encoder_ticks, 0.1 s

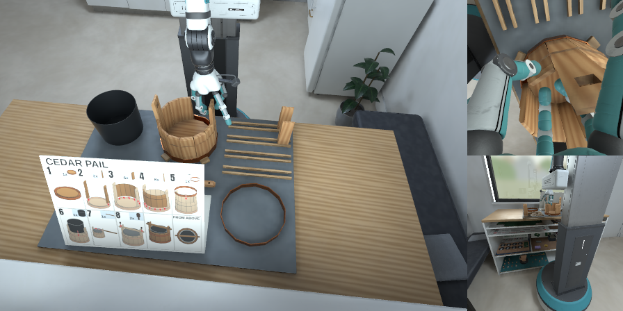R joints -5 29 128 12 16 61, 487 56 989, 11 7 -99, 38 -92 -2, 27, tips 0 -22 146, 100 -32 139, 12 17 146, -12 16 146, -102 -33 139. Torso joints 841. Base. Camera 1164 150 1704, -56 -1 -83, -3 100 2
1987,2380,3505,2188,2232,2745,27,0,-22,146,100,-32,139,12,17,146,-12,16,146,-102,-33,139,841,0,0,2048

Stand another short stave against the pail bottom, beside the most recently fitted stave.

1982,2303,3515,2151,2299,2783,29,0,-22,147,111,-36,131,13,19,146,-13,18,147,-108,-35,134,841,0,0,2048
